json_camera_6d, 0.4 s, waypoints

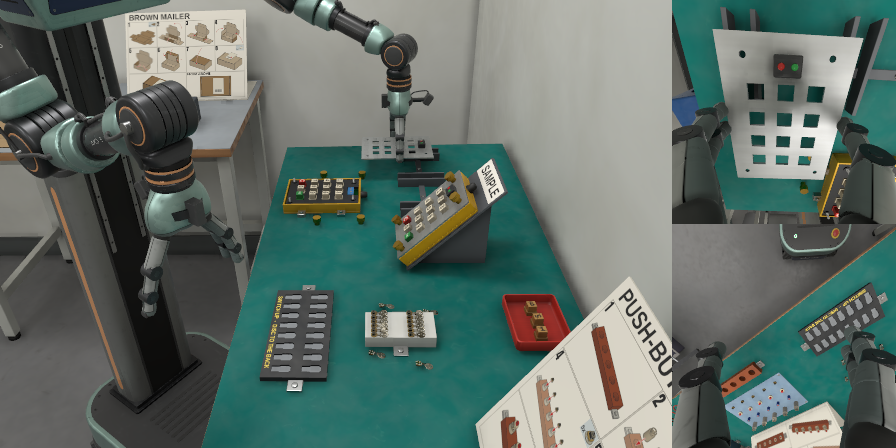R -198 73 791, 4 84 54, 61 -45 66, 126, tips 0 -75 146, 12 74 147, -12 74 147. L 158 -201 1448, 5 84 54, -5 54 -84, 119, tips 0 68 146, 12 -67 147, -12 -67 147. Base. Camera 679, -4 -84 -54
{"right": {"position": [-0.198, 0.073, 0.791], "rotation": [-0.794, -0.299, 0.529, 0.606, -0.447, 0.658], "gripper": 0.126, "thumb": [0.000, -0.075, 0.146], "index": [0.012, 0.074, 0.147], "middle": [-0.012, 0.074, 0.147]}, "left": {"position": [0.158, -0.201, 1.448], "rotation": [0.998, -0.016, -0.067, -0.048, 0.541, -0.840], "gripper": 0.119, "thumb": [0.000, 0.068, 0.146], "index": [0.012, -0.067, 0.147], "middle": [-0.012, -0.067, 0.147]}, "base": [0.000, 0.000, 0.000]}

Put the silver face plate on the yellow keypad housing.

{"right": {"position": [-0.198, 0.073, 0.791], "rotation": [-0.794, -0.298, 0.529, 0.606, -0.447, 0.658], "gripper": 0.126, "thumb": [0.000, -0.075, 0.146], "index": [0.012, 0.074, 0.147], "middle": [-0.012, 0.074, 0.147]}, "left": {"position": [0.043, -0.146, 1.371], "rotation": [0.998, -0.012, -0.064, -0.048, 0.537, -0.842], "gripper": 0.104, "thumb": [0.000, 0.052, 0.149], "index": [0.012, -0.054, 0.150], "middle": [-0.012, -0.053, 0.150]}, "base": [0.000, 0.000, 0.000]}
